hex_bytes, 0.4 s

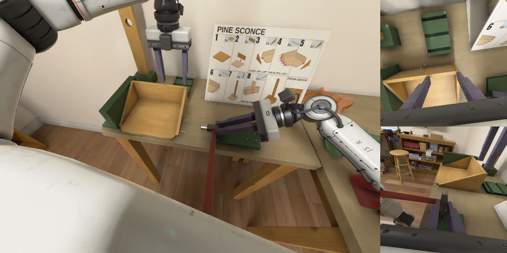R 105 362 276, -85 50 15, 17 0 99, 20. L -63 282 453, 0 100 -1, 98 0 -18, 75. Base. Head 20 52. Camera 415, 0 79 62, 100 0 0

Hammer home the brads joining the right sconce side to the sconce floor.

800800800800800800FFF69F9F58CD80F8427FEBCD800800800800800
